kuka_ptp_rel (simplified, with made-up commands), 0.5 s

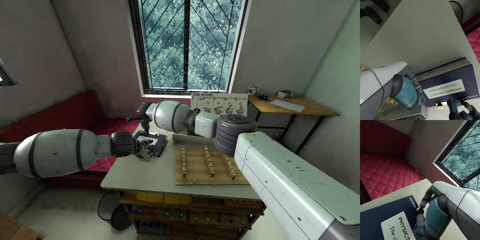R joints 112 1 -90 59 55 -58 48, 914 232 53, 0 -2 -100, 94 34 0, 9, tips 24 37 133, 27 78 136, 9 54 89. L joints 112 57 -99 119 -134 47 73, 764 167 77, 94 -25 -25, 30 19 94, 0, tips 22 -43 153, 24 -73 155, 9 -54 93. Torso joints 380. Base. Head 0 32. Camera 241 -1 572, 85 0 -53, 0 -100 0

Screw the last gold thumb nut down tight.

R: PTP_REL {A1 -0.49, A2 0.55, A3 1.10, A4 -0.70, A5 3.41, A6 2.41, A7 -8.90}
R: GRIP(0.0)
R: SET_thumb({thumb_x 1.4, thumb_y 13.2, thumb_z -5.5})
R: SET_index({index_x 2.8, index_y -12.7, index_z -6.7})
R: SET_middle({middle_x 1.1, middle_y -0.1, middle_z -3.3})
L: GRIP(8.0)
